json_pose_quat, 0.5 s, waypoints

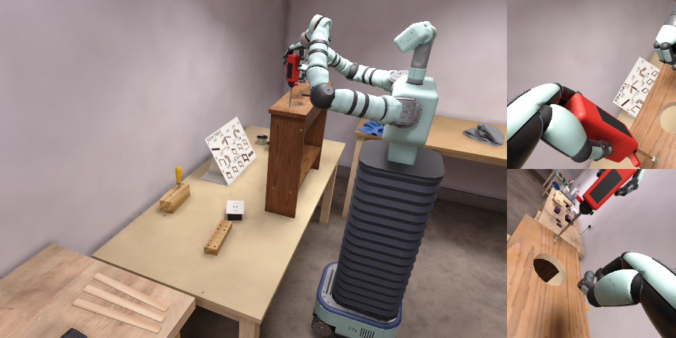R 487 -63 1348, 13 24 -96, 45 85 28, 0, tips 29 54 86, 17 35 54, 5 34 53. L 475 128 1470, 10 -5 -99, -92 37 -11, 36, tips 11 -14 104, 18 -63 105, 3 -64 105. Base. Camera 92 1596 1787, 30 -83 -47, -93 -36 4
{"right": {"position": [0.487, -0.063, 1.348], "rotation": [0.034, 0.242, 0.960, 0.136], "gripper": 0.000, "thumb": [0.029, 0.054, 0.086], "index": [0.017, 0.035, 0.054], "middle": [0.005, 0.034, 0.053]}, "left": {"position": [0.475, 0.128, 1.470], "rotation": [0.028, -0.559, 0.827, -0.049], "gripper": 0.036, "thumb": [0.011, -0.014, 0.104], "index": [0.018, -0.063, 0.105], "middle": [0.003, -0.064, 0.105]}, "base": [0.000, 0.000, 0.000]}

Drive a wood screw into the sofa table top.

{"right": {"position": [0.487, -0.063, 1.347], "rotation": [0.032, 0.245, 0.960, 0.134], "index": [0.017, 0.035, 0.055], "middle": [0.005, 0.033, 0.054]}, "left": {"position": [0.475, 0.128, 1.460], "rotation": [0.023, -0.560, 0.826, -0.051], "gripper": 0.022, "thumb": [0.014, -0.042, 0.095], "index": [0.018, -0.051, 0.102], "middle": [0.003, -0.052, 0.102]}}
